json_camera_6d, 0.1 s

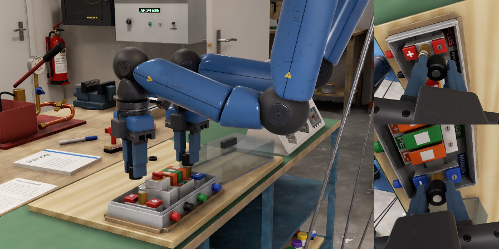R 1 78 1284, 2 97 25, -83 -12 54, 28. L -111 95 1136, 1 97 25, -57 -20 80, 28. Base. Camera 498, -1 -97 -25
{"right": {"position": [0.001, 0.078, 1.284], "rotation": [-0.556, 0.220, -0.801, -0.831, -0.122, 0.543], "gripper": 0.028}, "left": {"position": [-0.111, 0.095, 1.136], "rotation": [-0.820, 0.153, -0.551, -0.571, -0.197, 0.797], "gripper": 0.028}, "base": [0.000, 0.000, 0.000]}

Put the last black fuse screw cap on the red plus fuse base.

{"right": {"position": [0.001, 0.078, 1.284], "rotation": [-0.556, 0.221, -0.801, -0.831, -0.123, 0.543], "gripper": 0.024}, "left": {"position": [-0.098, 0.108, 1.126], "rotation": [-0.663, 0.192, -0.724, -0.749, -0.152, 0.645], "gripper": 0.024}, "base": [0.000, 0.000, 0.000]}
